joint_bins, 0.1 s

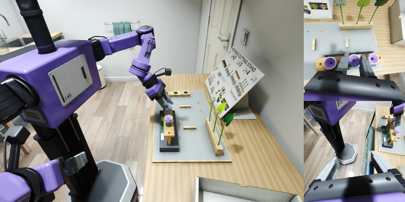R joints 119 93 72 109 96 129 -146, 345 -328 1107, -31 69 -66, 83 54 17, 94. L joints 100 45 78 126 29 93 60, 499 111 996, 58 1 -82, 2 -100 1, 33. Torso joints 765. Base. Camera 642 -479 1449, -29 77 -57, 95 31 -6

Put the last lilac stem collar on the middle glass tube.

128 128 128 128 128 128 128 255 127 128 127 128 127 127 129 62 128 128 128 128
